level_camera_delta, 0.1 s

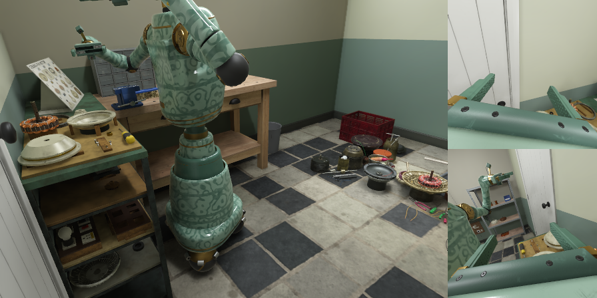R -581 87 1238, 38 7 -92, -92 4 -38, 110. L -360 -94 781, -97 6 -24, -22 22 95, 110. Base. Camera 1237, -2 42 91, 100 5 0

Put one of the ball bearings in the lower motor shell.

R500500500 L481501541496525506500 B500500500
